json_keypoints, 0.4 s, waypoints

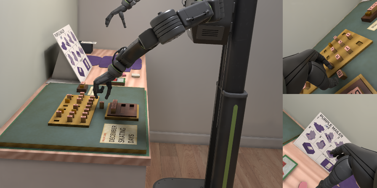R 476 -352 1100, 0 0 -100, 100 0 0, 81, tips 13 -10 103, 18 89 104, 3 90 105, -11 90 102, -24 88 86. L 491 228 874, 0 -1 -100, -100 0 0, 15, tips 13 -20 104, 13 -59 105, 6 -36 62, -8 -34 55, -18 -33 50. Base. Camera 359 1654 1343, -2 -95 -30, -100 0 6
{"right": {"points": [476.0, -352.4, 1220.1, 425.4, -352.3, 1100.2, 526.0, -352.3, 1100.0], "thumb": [12.5, -10.4, 103.3], "index": [17.7, 89.0, 104.3], "middle": [3.3, 89.6, 105.3], "ring": [-10.5, 89.9, 102.2], "little": [-23.7, 87.8, 85.8]}, "left": {"points": [490.8, 229.0, 994.1, 473.2, 228.4, 874.1, 508.5, 228.2, 874.1], "thumb": [12.7, -19.8, 104.1], "index": [12.9, -59.0, 105.3], "middle": [5.6, -36.5, 62.2], "ring": [-8.4, -33.6, 55.2], "little": [-18.1, -33.2, 49.5]}, "base": [0.0, 0.0, 0.000]}

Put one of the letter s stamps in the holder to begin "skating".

{"right": {"points": [475.6, -352.5, 1220.3, 425.1, -352.3, 1100.4, 525.7, -352.3, 1100.2]}, "left": {"points": [489.6, 219.5, 975.8, 471.7, 219.2, 855.8, 507.2, 218.5, 855.8], "thumb": [13.0, -20.1, 104.1], "index": [12.9, -58.9, 105.3], "middle": [5.6, -36.5, 62.3], "ring": [-8.4, -33.6, 54.6], "little": [-17.5, -32.7, 49.9]}, "base": [0.1, -0.2, 0.000]}
